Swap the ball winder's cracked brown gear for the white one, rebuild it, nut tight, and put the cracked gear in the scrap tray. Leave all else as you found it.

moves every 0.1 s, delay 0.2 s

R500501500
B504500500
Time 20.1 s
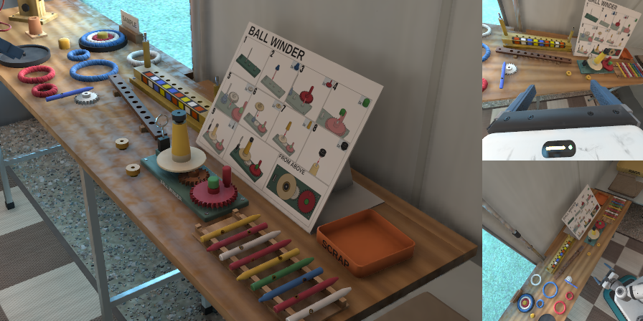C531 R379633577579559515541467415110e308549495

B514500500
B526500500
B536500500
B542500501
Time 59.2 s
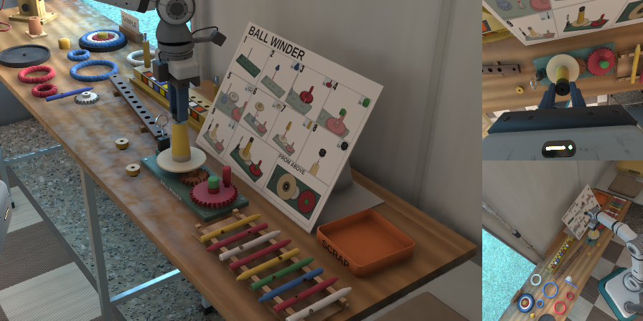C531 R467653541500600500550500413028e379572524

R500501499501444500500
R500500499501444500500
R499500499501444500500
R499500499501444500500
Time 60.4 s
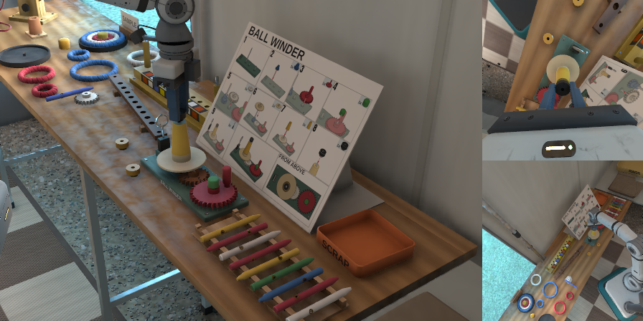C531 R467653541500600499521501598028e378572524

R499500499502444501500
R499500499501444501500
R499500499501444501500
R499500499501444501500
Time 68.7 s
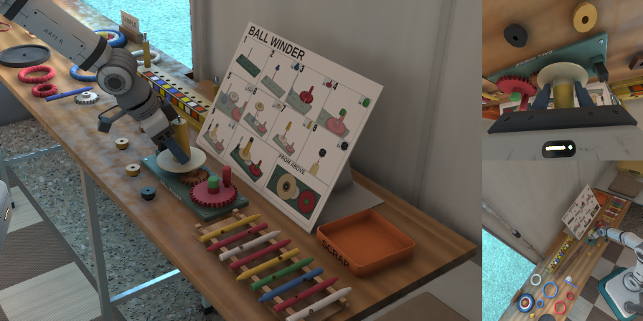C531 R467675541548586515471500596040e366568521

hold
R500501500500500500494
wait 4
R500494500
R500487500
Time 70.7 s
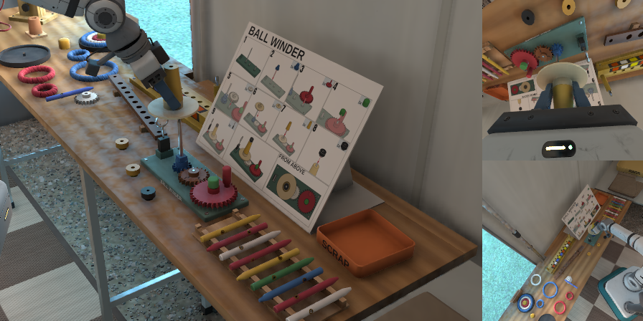C531 R461645546548587516468501595039e346565518

R457514534500489501500
R457517533500489501500
R458520532501490501500
R459522532501490500500
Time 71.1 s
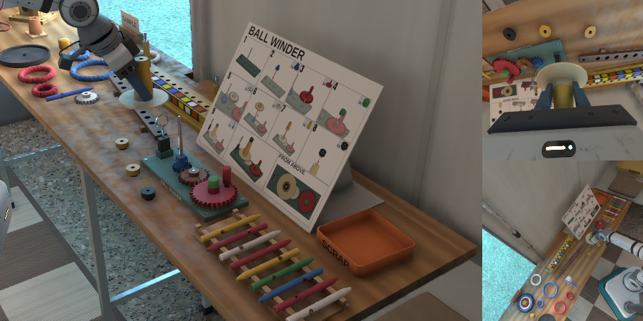C531 R444649560544587522455501589039e337565514

R461526531500489500500
R462529530500489500500
R464533529501489500500
R467536526501490500500
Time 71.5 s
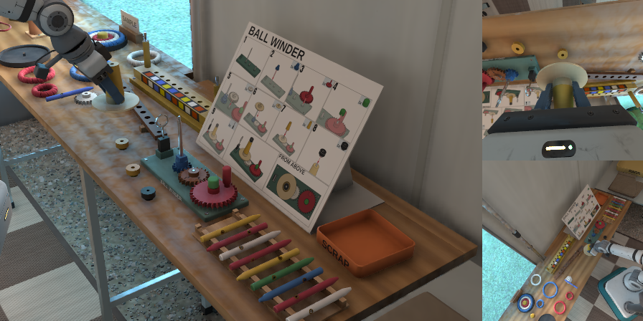C531 R427658574540587528442501581039e335565512

R473539521501491500500
R481539516501493500500
R489531509
R496520503500499500500
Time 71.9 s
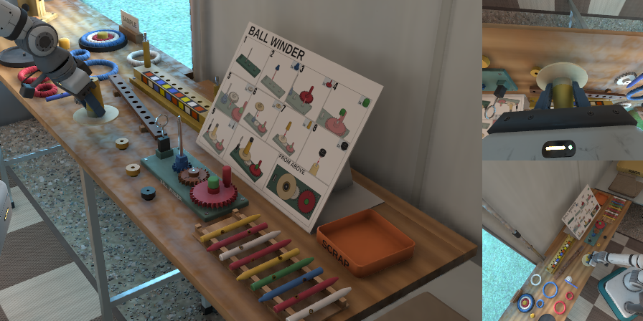C531 R414673584537586534431500573039e341565516

R498510500
hold
R500501500
hold
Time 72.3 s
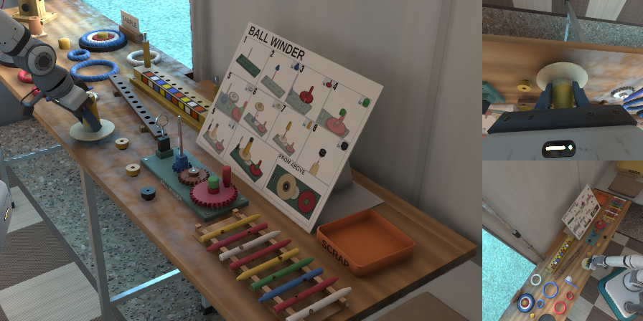C531 R412680586536586535430500571039e344565519

hold
R500504500
R500508500
R500510500
R500510500
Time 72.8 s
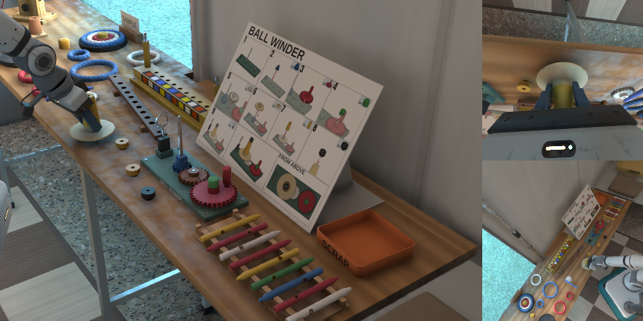C531 R412681586536586535430500571039e345565520

R500509500
R500507500500500500519
hold
hold
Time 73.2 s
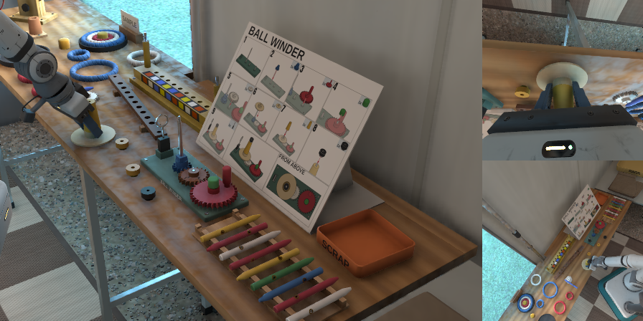C531 R412685586536586535430500571039e347565522

R500501500
hold
hold
R498496498
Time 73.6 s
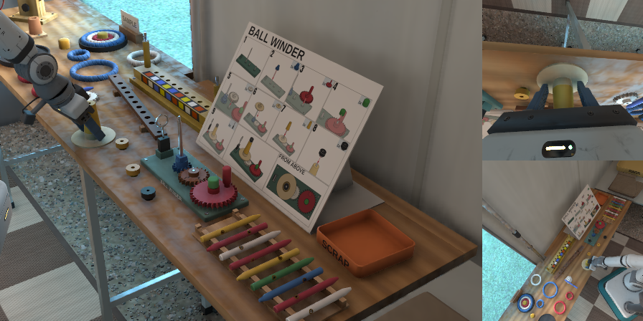C531 R412685586536586535430500571058e347565523

R495490495
R492481491
R490475489
R489472488
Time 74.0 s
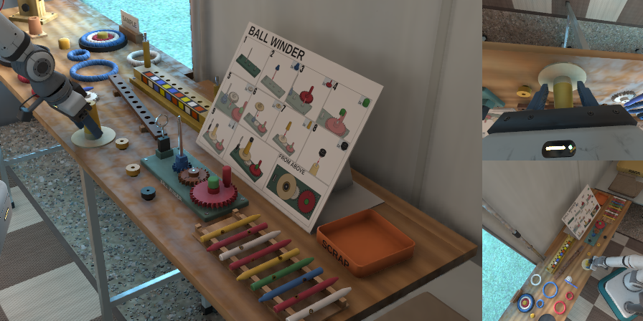C531 R410680584536586535430500571058e342565517

R490472486
R498472481
R507473475501499500495
R520478470
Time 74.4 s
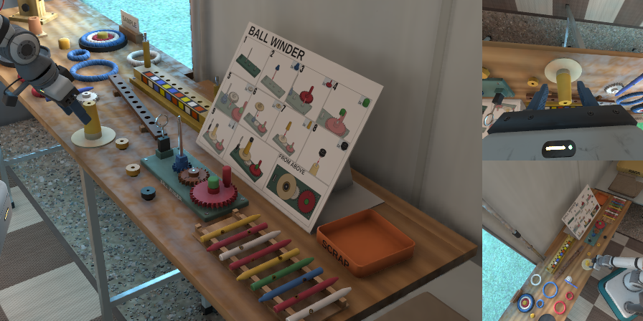C531 R407668577536586535430500571058e329566505

R530483466501499500491
R538489465501499499500
R541494465501499499497
R543498467
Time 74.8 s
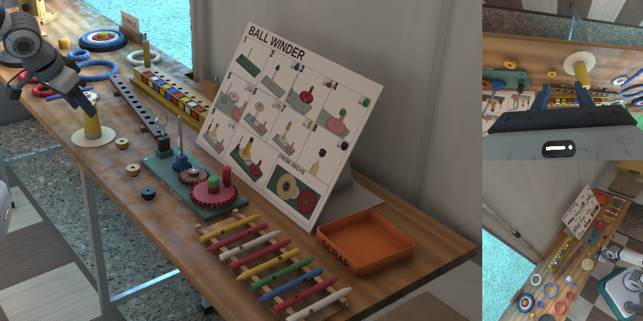C531 R418660563536586537429499570049e322567508

R545501467500500499496
R545504468500500498500
R546506469501500498496
R546508470
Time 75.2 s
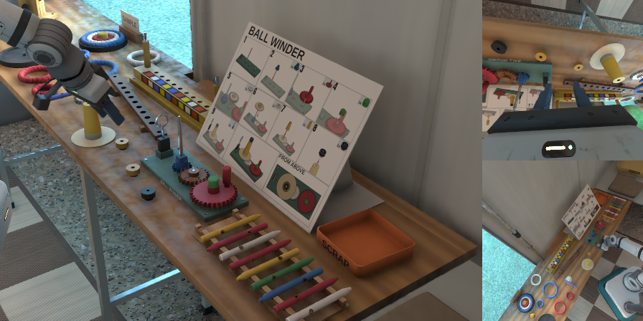C531 R436659549537585538428500570042e334565515

R546509470500500499496
R546511472500500499500
R545514474501500499500
R542518478501500499500
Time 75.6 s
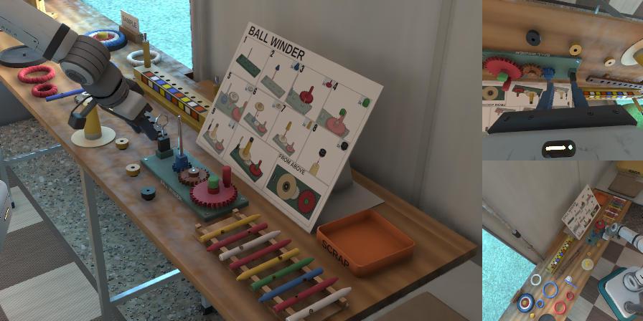C531 R455662536537584539428500569034e354566516

R536519483
R524517491
R513513497
R504507500
